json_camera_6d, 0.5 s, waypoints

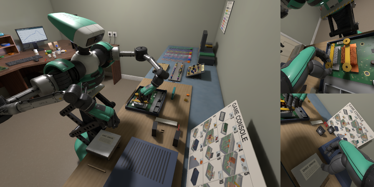R -149 148 648, 1 83 55, 100 -6 6, 32, tips 15 23 125, 23 71 126, 6 70 126, -10 40 66, -22 39 60. L 38 49 948, 2 83 55, 98 -13 17, 16, tips 13 -31 125, 24 -62 125, 6 -64 126, -10 -43 56, -22 -41 51. Base. Camera 644, -1 -83 -55
{"right": {"position": [-0.149, 0.148, 0.648], "rotation": [-0.083, -0.549, 0.831, 0.996, -0.058, 0.061], "gripper": 0.032, "thumb": [0.015, 0.023, 0.125], "index": [0.023, 0.071, 0.126], "middle": [0.006, 0.070, 0.126], "ring": [-0.010, 0.040, 0.066], "little": [-0.022, 0.039, 0.060]}, "left": {"position": [0.038, 0.049, 0.948], "rotation": [-0.212, -0.535, 0.818, 0.977, -0.133, 0.166], "gripper": 0.016, "thumb": [0.013, -0.031, 0.125], "index": [0.024, -0.062, 0.125], "middle": [0.006, -0.064, 0.126], "ring": [-0.010, -0.043, 0.056], "little": [-0.022, -0.041, 0.051]}, "base": [0.000, 0.000, 0.000]}

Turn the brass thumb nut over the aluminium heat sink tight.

{"right": {"position": [-0.148, 0.148, 0.648], "rotation": [-0.084, -0.550, 0.831, 0.996, -0.058, 0.062], "gripper": 0.032, "thumb": [0.015, 0.023, 0.125], "index": [0.023, 0.071, 0.126], "middle": [0.006, 0.070, 0.126], "ring": [-0.010, 0.040, 0.066], "little": [-0.021, 0.039, 0.060]}, "left": {"position": [0.037, 0.050, 0.948], "rotation": [0.186, -0.548, 0.816, 0.983, 0.093, -0.161], "gripper": 0.019, "thumb": [0.013, -0.030, 0.125], "index": [0.024, -0.063, 0.125], "middle": [0.006, -0.065, 0.126], "ring": [-0.011, -0.042, 0.056], "little": [-0.021, -0.041, 0.051]}, "base": [0.000, 0.000, 0.000]}
